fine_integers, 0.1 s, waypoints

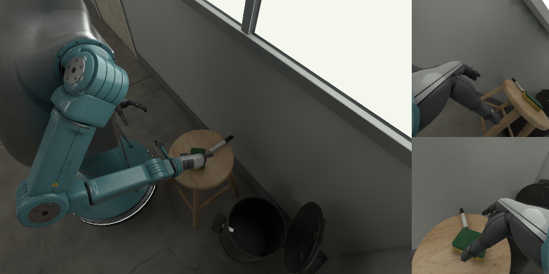R 342 -305 539, 46 43 -77, 76 -64 10, 72, tips 15 -12 123, 16 106 124, 6 43 74. L 247 67 480, 26 -93 -25, -96 -28 5, 96, tips 15 12 123, 21 -106 124, 4 -106 125. Camera 122 -638 1292, 33 42 -84, 80 -60 1
34186,-30532,53851,-25004,-12261,-9559,7178,1511,-1229,12299,1550,10553,12379,615,4347,7414,24723,6726,47994,16312,-11735,12155,9600,1516,1193,12311,2122,-10561,12426,406,-10614,12531

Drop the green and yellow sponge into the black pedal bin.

34671,-29864,50782,-24993,-12215,-9745,6381,1518,-623,12432,1550,10153,12479,617,4346,7403,24720,6724,47935,16317,-11706,12160,9600,1515,1192,12312,2123,-10561,12426,406,-10614,12531
